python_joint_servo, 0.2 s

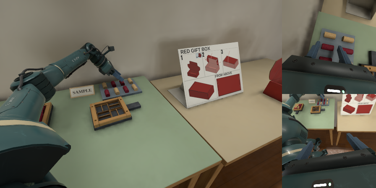R joints 36 89 30 116 -36 95 -15, 249 -283 1215, 35 70 -62, 92 -37 10, 110. L joints 73 63 -60 49 -72 71 -56, 593 531 910, 55 -37 -75, -56 -83 0, 58. Torso joints 301. Base. Head 34 34. Camera 102 50 1248, 68 47 -56, 57 -82 0
right.servo_j([0.621, 1.546, 0.522, 2.024, -0.633, 1.654, -0.264])
right.gripper.move(0.110)
left.servo_j([1.275, 1.108, -1.049, 0.848, -1.260, 1.235, -0.969])
left.gripper.move(0.058)
torso.move(0.301)
base.move(0.000, 0.000, 0.000)
head.move(0.601, 0.594)

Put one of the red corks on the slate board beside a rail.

right.servo_j([0.622, 1.545, 0.522, 2.025, -0.633, 1.655, -0.263])
left.servo_j([1.249, 1.084, -1.052, 0.827, -1.260, 1.204, -0.986])
